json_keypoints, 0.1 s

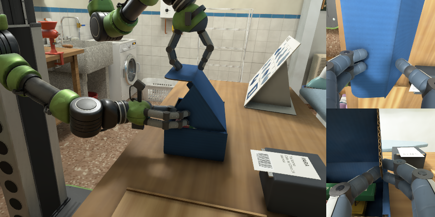R 586 -195 971, 100 9 -1, 9 -99 6, 0, tips 0 -5 144, 12 9 146, -12 10 145. L 577 -86 1080, 7 -4 -100, 100 3 6, 44, tips 0 32 145, 12 -29 146, -12 -30 146. Base. Camera 666 -734 1206, -22 90 -37, 97 25 3
{"right": {"points": [466.7, -205.8, 971.9, 585.4, -185.3, 970.1, 587.1, -205.1, 971.3], "thumb": [0.0, -5.5, 144.0], "index": [11.5, 8.6, 145.6], "middle": [-11.5, 9.7, 144.7]}, "left": {"points": [569.0, -81.3, 1199.3, 608.8, -85.5, 1081.7, 544.9, -87.4, 1077.6], "thumb": [0.0, 32.0, 145.4], "index": [11.5, -28.6, 145.8], "middle": [-11.5, -29.9, 146.3]}, "base": [0.0, 0.0, 0.000]}

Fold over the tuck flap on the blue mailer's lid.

{"right": {"points": [467.0, -206.1, 973.3, 585.6, -185.5, 971.6, 587.4, -205.4, 972.9], "thumb": [0.0, 12.0, 134.7], "index": [11.5, -18.8, 129.0], "middle": [-11.5, 7.0, 143.7]}, "left": {"points": [549.2, -81.0, 1185.0, 608.9, -85.0, 1075.7, 543.5, -87.0, 1060.6], "thumb": [0.0, 31.8, 145.7], "index": [11.5, -31.8, 146.8], "middle": [-11.5, -32.3, 146.3]}, "base": [0.1, 0.0, 0.000]}
